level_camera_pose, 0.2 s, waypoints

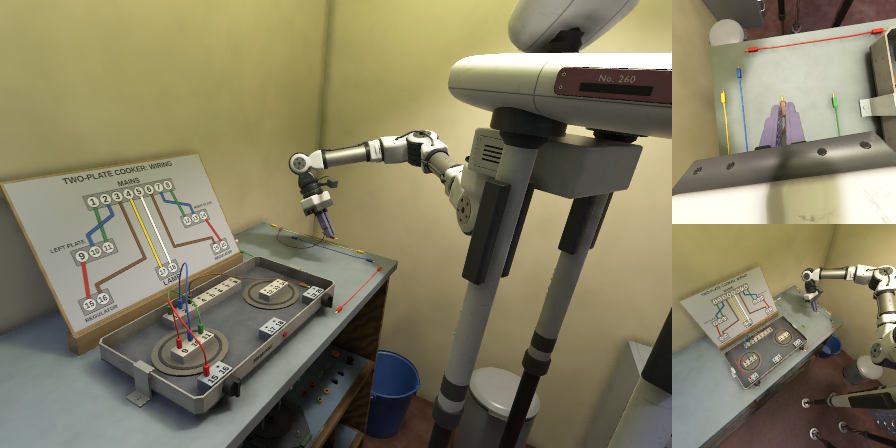R 19 435 1082, 47 84 -27, -40 -7 -91, 7. Base. Camera 539, 3 35 94, 100 -9 0
R505609520547584473460493409007 B500500500

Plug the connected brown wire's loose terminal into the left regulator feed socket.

R511617516558577473460497408000
